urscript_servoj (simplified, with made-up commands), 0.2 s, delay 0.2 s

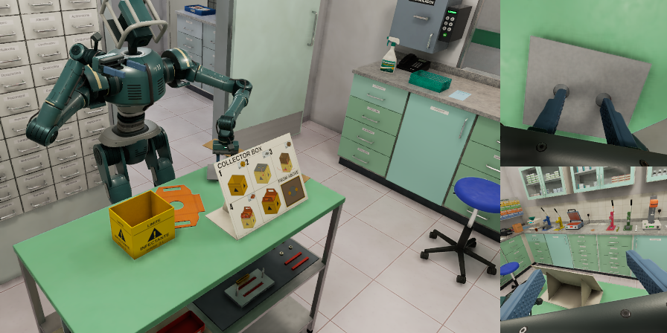R joints 65 55 -3 140 -111 85 33, 393 -217 520, 91 40 -10, 41 -91 10, 110. L joints 73 40 -88 99 -106 79 18, 472 156 38, 6 -5 -100, -66 -75 -1, 47. Torso joints 463. Base. Camera 1622 -922 1001, -58 63 -52, 70 71 7
right: servoj([1.1361, 0.9619, -0.0443, 2.4354, -1.9451, 1.4780, 0.5834])
right: rq_move(0)
left: servoj([1.2765, 0.6936, -1.5360, 1.7194, -1.8482, 1.3785, 0.3181])
left: rq_move(145)
set_torso([0.463])
set_base([0.000, 0.000, 0.0000])

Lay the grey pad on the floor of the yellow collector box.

right: servoj([1.1361, 0.9614, -0.0456, 2.4344, -1.9463, 1.4773, 0.5827])
left: servoj([1.2528, 0.6850, -1.5450, 1.6958, -1.8645, 1.3526, 0.3126])
